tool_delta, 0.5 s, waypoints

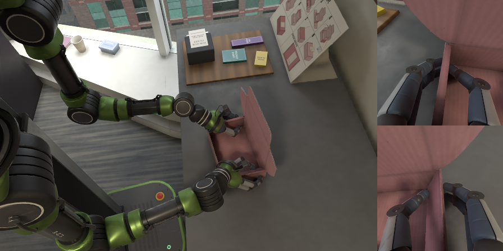R 117 948 394, 76 63 18, 22 1 -97, 25, tips 0 -29 145, 12 13 146, -12 13 146. L 76 960 618, 73 60 32, 32 11 -94, 4, tips 0 21 144, 12 0 146, -12 1 145. Base. Camera 1789, -10 84 54, 99 11 0

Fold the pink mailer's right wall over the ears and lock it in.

R497500504500500500478t500518495i500485495m500486495 L492502505500506500496t500480492i500515492m500513493 B500500500
